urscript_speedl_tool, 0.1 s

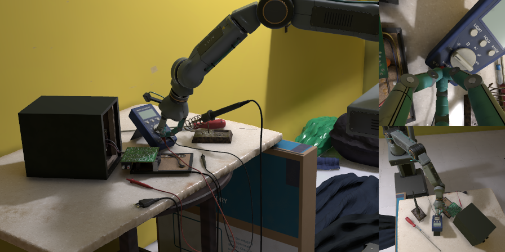R -107 690 1895, -33 87 37, 60 -11 79, 0, tips 0 -6 147, 6 4 148, -6 4 146. Camera 760, -1 33 94, 100 4 0

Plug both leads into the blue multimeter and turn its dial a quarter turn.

speedl(in_tool([0.000, 0.001, 0.000, 0.00, 0.00, 0.00]), a=5)
rq_move(255)
set_thumb([0.000, 0.000, 0.000])
set_index([0.010, 0.010, 0.020])
set_middle([-0.020, -0.001, 0.010])
